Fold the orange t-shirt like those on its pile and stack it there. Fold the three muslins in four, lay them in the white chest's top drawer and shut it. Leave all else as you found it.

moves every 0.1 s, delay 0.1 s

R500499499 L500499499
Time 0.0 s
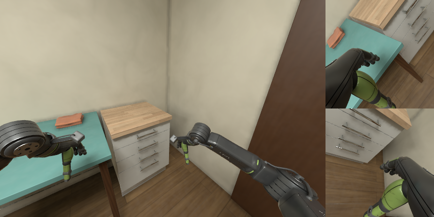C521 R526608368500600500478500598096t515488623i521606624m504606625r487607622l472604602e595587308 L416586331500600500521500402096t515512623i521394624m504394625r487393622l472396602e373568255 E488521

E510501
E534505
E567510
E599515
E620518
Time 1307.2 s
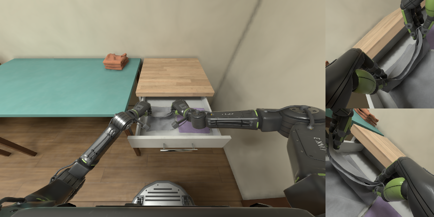C548 R516628362481590540462455581000t517540625i521554626m503549626r487547622l472549609e602569299 L479628360519590540462545419000t515463625i522450626m504451626r487453622l473451609e412620266 E500548

R500508491499500499500 L500509491499500501500
R499509491 L500509490
R500509491499500500500 L500509490499500501500
R500508491 L499509490
R500508491499500500500e499502500 L499508491
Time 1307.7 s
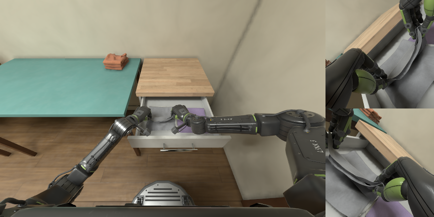C548 R516634357482590539462457582000t517541625i521554626m503549626r487547622l472549609e602572298 L479634355518591539462542418000t515463625i522450626m504451626r487453622l473451609e412622261 E500548

R500507490 L500507490
R499505490 L500505489
R500505491 L500504490
R500502493 L500502493
R500500496
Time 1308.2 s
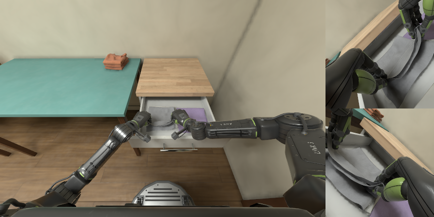C548 R516638353482591538462458582000t517541625i521554626m503549626r487547622l472549609e603574297 L479638350517591538462542418000t515463625i522450626m504451626r487453622l473451609e411623256 E500548

hold
hold
R500500498 L500500498
R500501497500500499500 L500501496
R500502496 L500501495
R499501496 L500501496
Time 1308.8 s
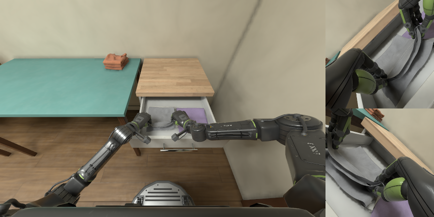C548 R516639351482591538462458582000t517541625i521554626m503549626r487547622l472549609e603575297 L479639348517591538462542418000t515463625i522450626m504451626r487453622l473451609e411623254 E500548

R500501496 L500501496
R500501496 L500501496
L500501497500501499500
hold
L499499499500500500500
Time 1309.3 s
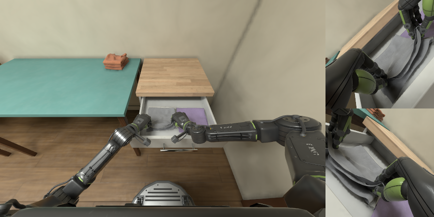C548 R516640350483591538461458582000t517541625i521554626m503549626r487547622l472549609e603576296 L479640347518591538462542418000t515463625i522450626m504451626r487453622l473451609e411623253 E500548

hold
hold
R500499499501500500500t500515494i499491496m501496497r500503500l500503500 Lt501482494i498508497m500502498r500497500l499497500
Rt499501498i500503499m501507499r500507500l499511501 Lt500496497i499495500m500492499r500490500l498489501
Rt498488499i500513500m501516499r500518500l499517500 Lt500509499i499484500m500480502r499478502l498481501
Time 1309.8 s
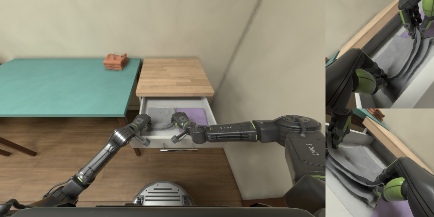C548 R516640350482591539461458582000t517541625i521554626m503550626r487549622l472551609e603576296 L479640347518591538462542418000t515463625i521450626m504450626r487451622l472450609e411623252 E500548

Rt498484500i500514500m500518500r500522502l500518500 Lt500513499i500483500m500485500r500485500l500482500
Rt499483501i500513500m500513500r500515500l501511499 L500498499t500514500i500484498m500487499r501492499
Rt500492500i500505499m500507500l501507499 L500498498t500507500i500491499m500495498r501496498l502494499
R499498498m500502500 Li500497500
Lr500496500
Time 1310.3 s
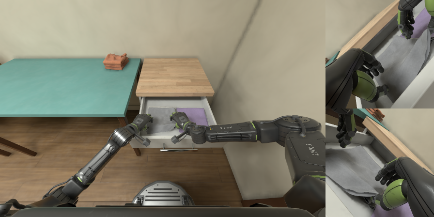C548 R516640350483591539461458582029t515525624i521569625m504568625r487569622l472570609e603576296 L479639346518591538462542418029t515475624i521431625m504431625r488433621l472430609e411623252 E500548

L500499499500499501500
R500499499
hold
Lm500501500
hold
L500499499
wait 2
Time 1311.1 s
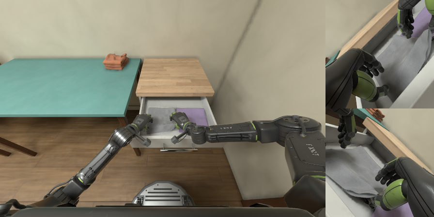C548 R516640349482591539461458582029t515525624i521569625m504569625r487569622l472572609e603576296 L479639346517591538462542418029t515475624i521431625m504432625r488431622l473429609e411624252 E500548

R500498498 L500499498
R500498497 L500498497
R500499496499500500500 L500498496499500500500
R500499495 L500499496
R500498495498500499500 L500499495498501500500
R500498494 L500498494498501501500
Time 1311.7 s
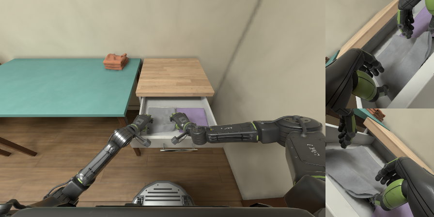C548 R516639348482591538461458582029t515525624i521569625m504569625r487569622l472572609e603576296 L479639345517591537462541417029t515475624i521431625m504432625r488431622l473429609e411624252 E500548

R499497494498499499500 L500497495498500501500
R500498494497499499500 L500498495498500501500
R500497494498500499500 L500498495498500501500
R500497494498500499500 L500497495498500501500
R500497494497500499500 L500497496498500501500
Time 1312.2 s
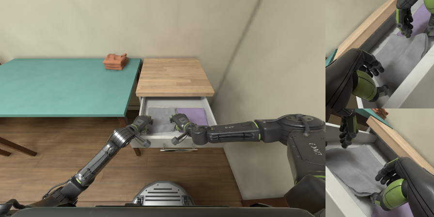C548 R516639345484593534460463584029t515525624i521569625m504569625r487569622l472572609e604574296 L479639342516593533461537416029t515475624i521431625m504432625r488431622l473429609e410623252 E500548

R500497495497500499500 L500497496497500501500
R500497495497500499500 L500497496497500501500
R500496495498500498500e498492504 L500496496497500502500
R499496495498500498500 L500496496
R499497496498500499500 L500497497498500501500
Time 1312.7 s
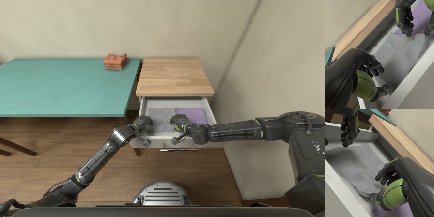C548 R516638342486595529459468586029t515525624i521569625m504569625r487569622l472572609e604572297 L479638340513595529460532414029t515475624i521431625m504432625r488431622l473429609e410623254 E500548

hold
R500498499499500500500
hold
R500499499
hold
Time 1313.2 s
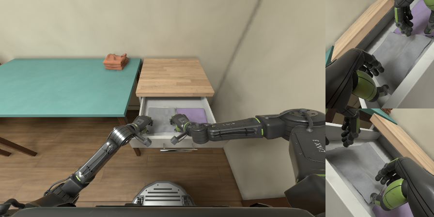C548 R516637341487596526459471586029t515525624i521569625m504569625r487569622l472572609e603570298 L479637339513596527460530413029t515475624i521431625m504432625r488431622l473429609e411623255 E500548

R500496499t500493500i500507500m500507500r500507500l500507500 L500495499
R500489499 L500488500
R500481499501501500500 L499480501
R501476499502501500500 L499475501501500499500
R501473499502502500500e505486500 L498473500502500499500
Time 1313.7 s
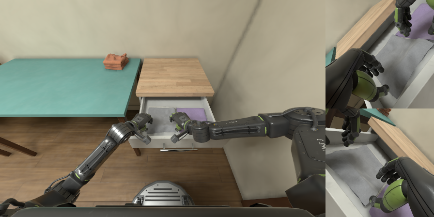C548 R516632341487595527460470586042t515519624i521575625m504575625r487576622l472578609e604568298 L479631340513595527460530414029t515475624i521431625m504432625r488431622l473429609e411622257 E500548

R501473499503502501500e504486500 L498473499503499499500
R502473495505503502500e506491497 L495474498504499498500
R503472490508504504500e508499493 L491474496506499497500
R504473486512505505500e507505492 L486474493508498497500
R504476481514506505500 L483477491509498496500
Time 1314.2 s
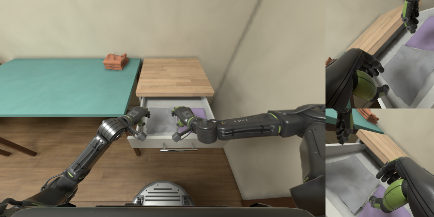C548 R517617339485591538466459585042t515518624i521576625m504576625r487576622l472578609e607563296 L476617339516592535462539416029t515475624i521431625m504432625r488431622l473429609e408620259 E500548

R504481479515507505500 L481482491510498496500
R503488479516507505500 L480489491510497496500
R502494478515506504500 L480494490509497496500
R502499476514506503500e490528500 L481498488508497497500
R502503475514505503500e487529499 L480500487508497497500
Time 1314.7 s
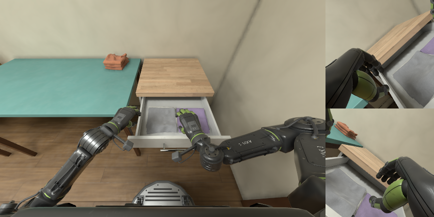C548 R519609330483577561479436574042t515518624i521576625m504576625r487576622l472578609e608574293 L466610335520584550469554422029t515475624i521431625m504432625r488431622l473429609e400618245 E500548

R501504473515505503500e487536494 L480501486508497497500
R502504472514505503500e488539487 L480502485508496498500
R503505472514505503500e490540481 L479502484508496498500
R502506473514505502500e491538478 L479502483507496498500
R501507474514505502500e491535476 L479502483507496498500
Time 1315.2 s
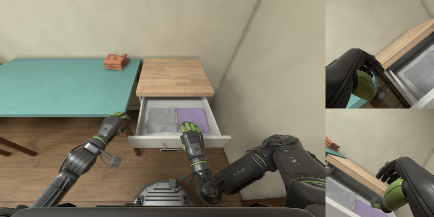C548 R521610315487554583491416554042t515518624i521576625m504576625r487576622l472578609e602592288 L454610327520573565478568430029t515475624i521431625m504432625r488431622l473429609e396614222 E500548

R501507477514505502500e492530475 L479503484507496498500
R501509480513505501500e493527475 L479504485507497498500
R501513482512505501500e493524475 L479506486507497498500
R500518484512504501500e493522475 L479508486507496499500
R499523485512504501500e492521473 L479510486507496499500
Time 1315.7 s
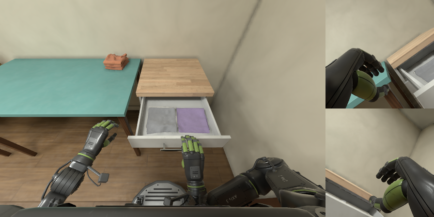C548 R522615303494531595498405531042t515518624i521576625m504576625r487576622l472578609e598609275 L442613319518563576486578439029t515475624i521431625m504432625r488431622l473429609e402607199 E500548

R499527486511504500500e491521470 L480511486507496499500
R499526489509504500500e491518471 L482511488506496499500
R500520493506503500500e493513476 L486508491504497499500
R500512497504501500500e496507485 L492505495503499499500
R500505499
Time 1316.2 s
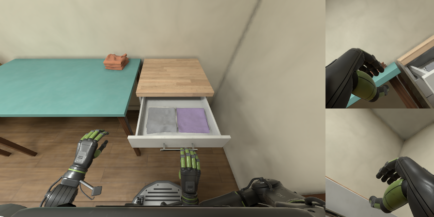C548 R522627297500514599500401514042t515518624i521576625m504576625r487576622l472578609e593619260 L432617312515554583491584447029t515475624i521431625m504432625r488431622l473429609e414604186 E500548

hold
hold
R500500501
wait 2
R501500502 L501500502
R501500503 L501500503
hold
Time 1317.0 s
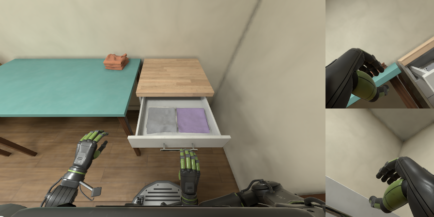C548 R522628297500513599500401513042t515518624i521576625m504576625r487576622l472578609e593620259 L432618312515553584491585448029t515475624i521431625m504432625r488431622l473429609e414604186 E500548

R500500501 L500500501
hold
R500501500
R500505500e500506499 L501505501e501505499
R500512501e500513499 L501513501e501513499
R500519501e499519500 L500519501e501519500
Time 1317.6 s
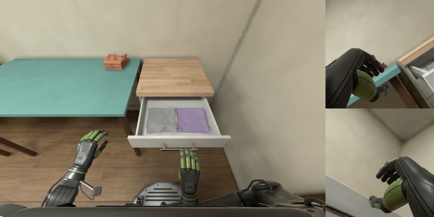C548 R522628297500514599500401514042t515518624i521576625m504576625r487576622l472578609e592620258 L432618313515553584491585448029t515475624i521431625m504432625r488431622l473429609e414605186 E500548

R501524501e498522499 L500524501e502521500
R501525501e499522499 L500524501e502521500
R500521501e499521500 L500520501e500520499
R500519501e500521500 L500519501e500519499
R500517501e501520500 L501518501e499519499
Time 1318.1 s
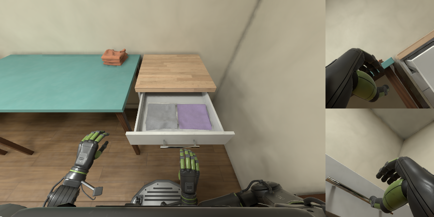C548 R522630298500513599500401513042t515518624i521576625m504576625r487576622l472578609e592620258 L432619313515553584491585448029t515475624i521431625m504432625r488431622l473429609e415605186 E500548

R501512500e502518501 L501512501e498517499
L500504500
hold
R500500501
hold
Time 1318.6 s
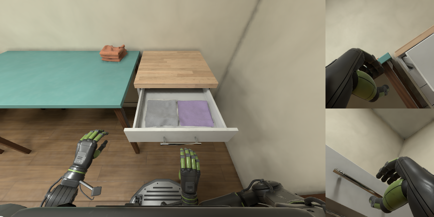C548 R522627298500513599500401513042t515518624i521576625m504576625r487576622l472578609e593620259 L432617313515553584491585448029t515475624i521431625m504432625r488431622l473429609e414605186 E500548

hold
R500500502 L501500501
R500500504
R499500506e500501497
R499500506e500502495 L500500501
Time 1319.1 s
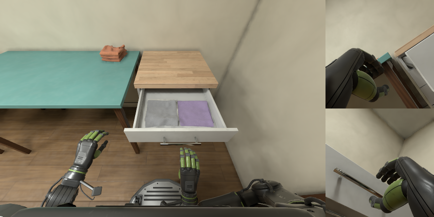C548 R521628299500513599500401513042t515518624i521576625m504576625r487576622l472578609e593620259 L432618313515553584491585448029t515475624i521431625m504432625r488431622l473429609e415605186 E500548

R500500506e500501497
R499500506499500500500e500500499
R499500506e499500499
R499500506e499501499
R499500506e499501499
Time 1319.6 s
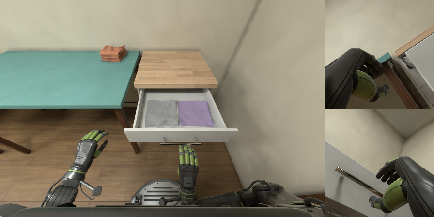C548 R521628302500514599500401514042t515518624i521576625m504576625r487576622l472578609e593620258 L432618313515553584491585448029t515475624i521431625m504432625r488431622l473429609e414605186 E500548

R500500506
R500500506
R500500506
R499500506e499501498
R499500507e499501497
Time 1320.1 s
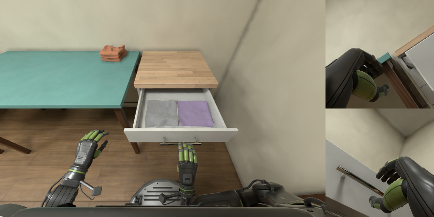C548 R520628305500514599500401514042t515518624i521576625m504576625r487576622l472578609e592620258 L432618313515553584491585448029t515475624i521431625m504432625r488431622l473429609e414605186 E500548

R500500506e499501498
R500500506e500501499
R500500506e499501500
R500500506e499500500
R500499507
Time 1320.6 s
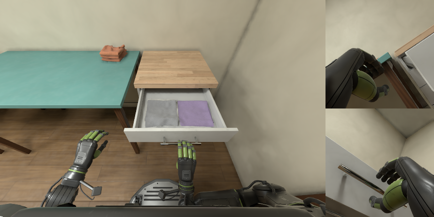C548 R520628308500514599500401514042t515518624i521576625m504576625r487576622l472578609e592620257 L432618313515553584491585448029t515475624i521431625m504432625r488431622l473429609e414605186 E500548

R499500507
R499500506
R500500506
R500500506
R500500506
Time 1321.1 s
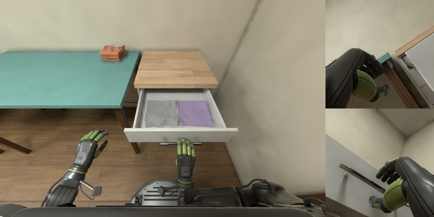C548 R520628311500514599500401514042t515518624i521576625m504576625r487576622l472578609e592620258 L432618313515553584491585448029t515475624i521431625m504432625r488431622l473429609e415605186 E500548

R500500506
R500499505
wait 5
R501500500
hold
hold
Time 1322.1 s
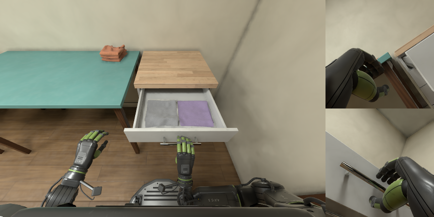C548 R520628313500514599500401514042t515518624i521576625m504576625r487576622l472578609e592620259 L432618313515553584491585448029t515475624i521431625m504432625r488431622l473429609e415605186 E500548

Rt500502501i500498501m500497500r500498500l500496500
Rt500505501i500496501m500495500r500495500l500493500
Rt500505500i500495500m500495500
Rt500505500i500493500m500495500r500495500l501494500
Rt500505500i500493500m500495500r500495500l501494500
Ri500494500m500495500r500495500l500495500
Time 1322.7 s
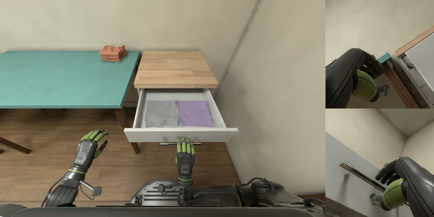C548 R520628313500514599500401514031t515524624i521569626m504570625r487571622l472570609e592620259 L432618313515553584491585448029t515475624i521431625m504432625r488431622l473429609e415605186 E500548

Rt500505500i500493500m500495500r500495500l500495500
Rt500505500i500493500m500495500r500495500l500496500
Rt499505500i500494500m500495500r500495500l500495500
Rt499505500i500493500m500495500r500495500l500496500
Rt500505500i500493500m500495500r500495500l500496500
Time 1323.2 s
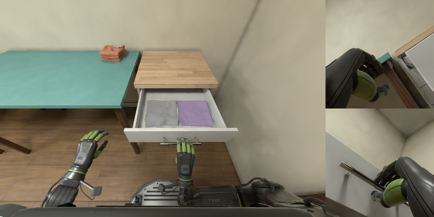C548 R520628313500514599500401514015t515531625i521559626m504562626r487563622l472563609e592620259 L432618313515553584491585448029t515475624i521431625m504432625r488431622l473429609e415605186 E500548

Rt500506500i500493500m500494500r500495500l500496500
Rt500506500i500494499m500494500r500495500l500496500
Rt500506500m500494500r500495500l500496500
Rt500502499i500497499r500494500l500495500
R500499501t501511496i499494498m500498498r500491500l500492500
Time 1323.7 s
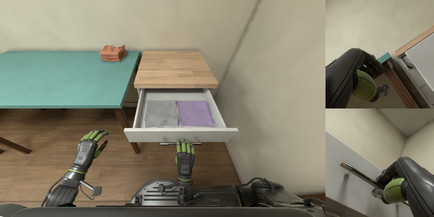C548 R520628313500514599500401514001t515536625i521550625m504553626r487555622l472557609e592620259 L432618313515553584491585448029t515475624i521431625m504432625r488431622l473429609e415605186 E500548

Rt502522490i498489495m500497497
Rt504533484i498483492m501494496l501497500
Rt504533484l502497499
Rl502496499
hold
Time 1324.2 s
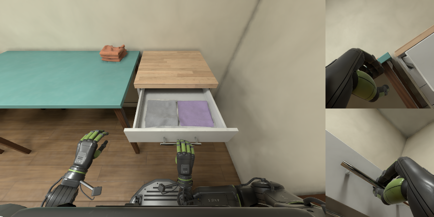C548 R519628313500514599499401514000t514538624i520548624m505547622r487547622l471553610e592620259 L432618313515553584491585448029t515475624i521431625m504432625r488431622l473429609e415605186 E500548

R500498500500500501500
Rl502495498
hold
hold
R500498500500500501500
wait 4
R500499501t505532484l502496499
R500498505
R500498511
R500498518
R500498522i499485492
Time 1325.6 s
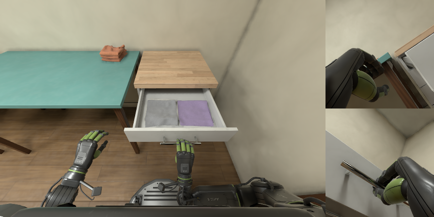C548 R519628314500514599500401514000t514538624i520547624m505547622r487547622l471553610e591620260 L432618313515553584491585448029t515475624i521431625m504432625r488431622l473429609e414605186 E500548

R500498523
R499498522
R500498522
R500498522
R500498522
